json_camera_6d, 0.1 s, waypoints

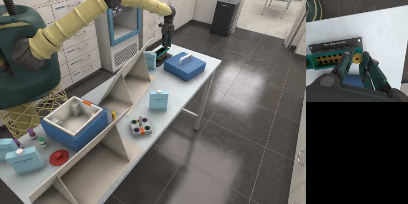R 102 -439 1511, -4 74 67, 86 -32 40, 25. Base. Camera 1589, 4 -74 -67
{"arm": {"position": [0.102, -0.439, 1.511], "rotation": [-0.510, -0.589, 0.627, 0.859, -0.316, 0.402], "gripper": 0.025}, "base": [0.000, 0.000, 0.000]}

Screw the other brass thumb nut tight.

{"arm": {"position": [0.103, -0.440, 1.513], "rotation": [-0.490, -0.597, 0.635, 0.871, -0.303, 0.387], "gripper": 0.036}, "base": [0.000, 0.000, 0.000]}
